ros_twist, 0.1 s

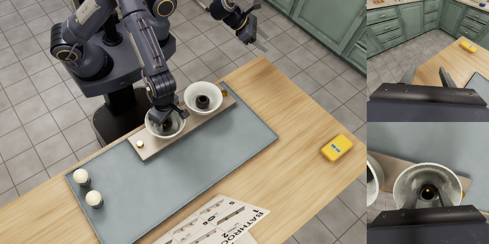R 476 -67 85, 0 0 -100, 34 -94 0, 50. L 461 409 192, 57 57 -59, 70 -71 0, 60. Base. Camera 948 -348 1006, -41 31 -86, 59 80 1

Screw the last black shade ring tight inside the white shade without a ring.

right_twist: {linear: {x: 0.000, y: 0.000, z: 0.000}, angular: {x: 0.00, y: 0.00, z: -1.09}}
right_gripper: {position: 0.064}
left_twist: {linear: {x: 0.000, y: 0.004, z: -0.002}, angular: {x: 0.00, y: 0.00, z: 0.00}}
left_gripper: {position: 0.060}
cmd_vel: {linear: {x: 0.000, y: 0.000}, angular: {z: 0.00}}
